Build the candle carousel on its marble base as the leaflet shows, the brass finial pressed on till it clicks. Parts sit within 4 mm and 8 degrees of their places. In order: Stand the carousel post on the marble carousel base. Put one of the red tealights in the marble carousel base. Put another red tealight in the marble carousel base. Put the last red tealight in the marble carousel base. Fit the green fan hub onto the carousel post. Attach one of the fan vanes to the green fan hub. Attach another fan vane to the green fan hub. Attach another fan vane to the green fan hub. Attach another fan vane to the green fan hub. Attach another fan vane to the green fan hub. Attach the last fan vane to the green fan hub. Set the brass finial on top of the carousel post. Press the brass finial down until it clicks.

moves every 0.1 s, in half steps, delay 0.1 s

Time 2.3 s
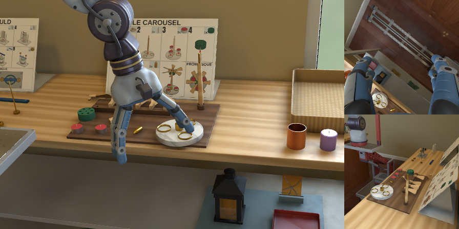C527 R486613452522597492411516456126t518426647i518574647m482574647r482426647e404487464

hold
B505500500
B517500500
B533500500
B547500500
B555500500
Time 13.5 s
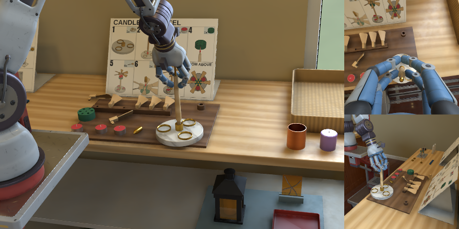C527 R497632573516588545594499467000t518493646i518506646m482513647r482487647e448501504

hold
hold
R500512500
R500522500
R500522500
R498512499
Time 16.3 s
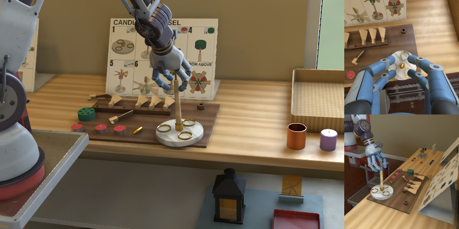C527 R495631567516588545594499467026t518479647i518521647m482521647r482479647e446498500

R496494489
hold
hold
hold
hold
hold
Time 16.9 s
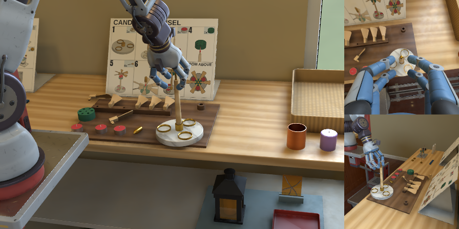C527 R495630565516588545594499467026t518479647i518521647m482521647r482479647e446497499

R499500502
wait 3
R497496500
R494484500e493486502
R493468502e486470504
R493452502e480460504
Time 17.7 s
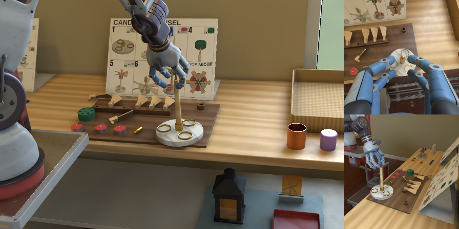C527 R494629565516588545594500467026t518479647i518521647m482521647r482479647e445496499

R497446500e476456500
R497448500e477460502
R500454500e480464504
R503458500e482466506
R503460500e484468507
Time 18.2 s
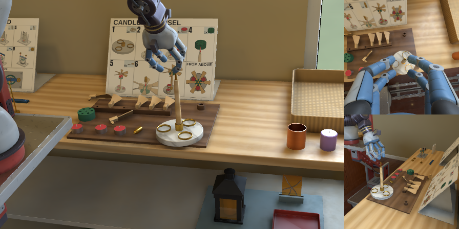C527 R493614566516588545594500467026t518479647i518521647m482521647r482479647e438484500

R506466500e487474510
R510478498e494482508
R511492496e500494506
hold
hold
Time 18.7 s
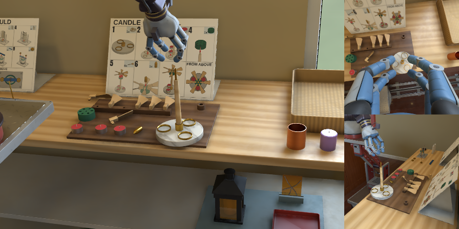C527 R495609565516588545594499467026t518479647i518521647m482521647r482479647e436480502

hold
B499500502
B499500509
B500500521
B500500533
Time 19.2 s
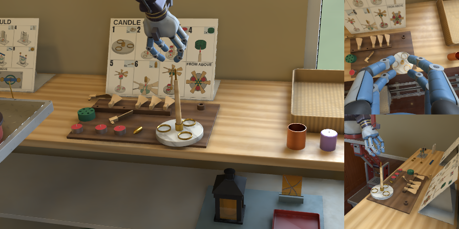C527 R493608568515588545595499469026t518479647i518521647m482521647r482479647e435480504

B500500544
B500500553
B500500562
B500500570
B500500575
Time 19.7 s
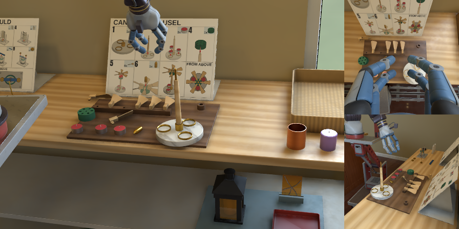C527 R476608589508588547599499484026t518479647i518521647m482521647r482479647e430480516

B500500579
B500500581
B500500581
B500500579
B500500576
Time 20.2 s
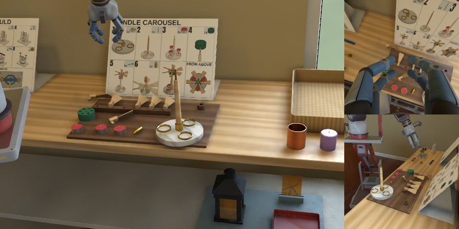C527 R433608623493588547599499515026t518479647i518521647m482521647r482479647e410480541

B500500572
B500500565
B500500556
B500500546
B500500536
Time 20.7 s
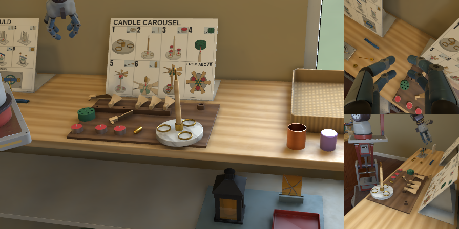C527 R398608637483588544593499537026t518479647i518521647m482521647r482479647e396480551

B500500525
B500500513
hold
hold
hold
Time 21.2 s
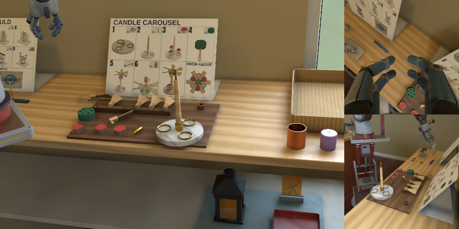C527 R385608640480588543590499544026t518479647i518521647m482521647r482479647e390480554

hold
R501502498
R512508489497506497500t500496500i500504500m500504500r500496500
R526514475495512496500t500493500i500507500m500507500r500493500
R546524455492524494500t500490500i500510500m500510500r500490500
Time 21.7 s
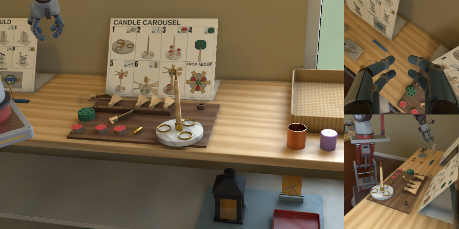C527 R387610639482589542591499542030t518477647i518523647m482523647r482477647e390480554

R562534440491536492500t500491500i500510500m500510500r500490500
R568540429491550489500
R574542426492560491500
R574544426496566489500
R574546426499568489500
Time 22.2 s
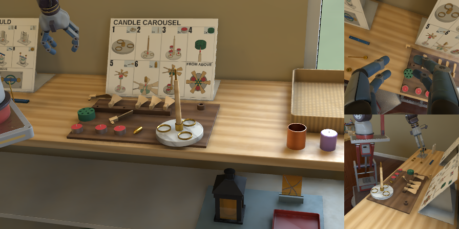C527 R404618623504592539600494502051t518466647i518534647m482534647r482466647e392479552

R572546422505562485500
R575548422507554482500
R575556425508544481500
R574566429510536482500
R568576432513532488500
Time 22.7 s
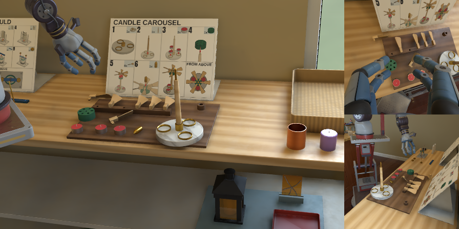C527 R427633601536587534586483452052t518466647i518534647m482534647r482466647e399487560

R566580435516532493500
R563586438518532500500
R559588440520530504500
R554584446519528506500
R549574452518526507500
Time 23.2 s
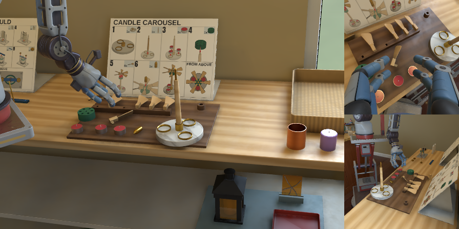C527 R443655585546582536569493428052t518466647i518534647m482534647r482466647e419510573

R536554465512520508500
R522536477507512504500
R509518489504506501500
R505508494
hold
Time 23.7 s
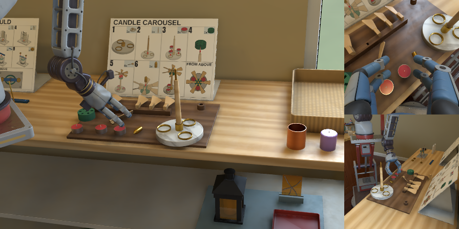C527 R449663580547581536561500421052t518466647i518534647m482534647r482466647e430521574

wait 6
R502500501
hold
hold
hold
R505516497t500503500i500497500m500497500r500503500
R511532496t500504499i500494499m500494499r500506499
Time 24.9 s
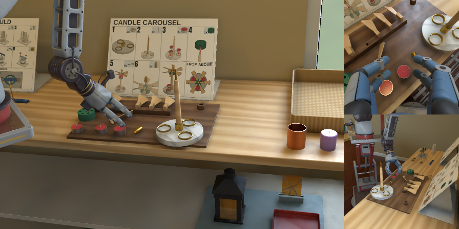C527 R449663580547581536561500421051t518466647i518534647m482534647r482466647e430520574

R513538498t500501500i500499500m500499500r500501500
R506532500t500501500i500498500m500498500r500502500
R503520500i500500501m500500501r500500501
hold
hold
